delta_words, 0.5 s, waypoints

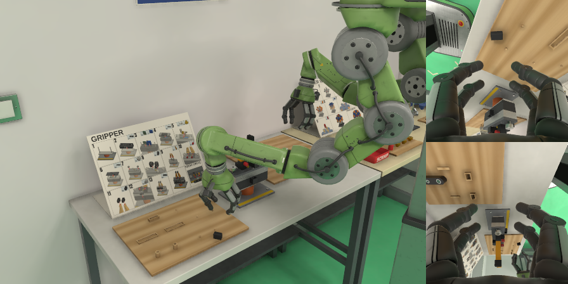R 323 533 1413, -21 97 -15, 59 0 -81, 60, tips 19 -38 146, 18 38 147, -18 38 146, -18 -38 146. L 17 649 1009, 10 97 23, -91 0 41, 43, tips 19 30 146, 18 -30 146, -18 -30 147, -18 30 147. Base. Camera 762, -1 40 92, 100 2 0

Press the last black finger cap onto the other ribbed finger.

R right 0 open 1t500500500i500500500m500499500r500500500 L left 9 down 58 near 19 tipaway 1 ccw 4 tipright 1t500500500i500499500m500500500r500499500 B500500500
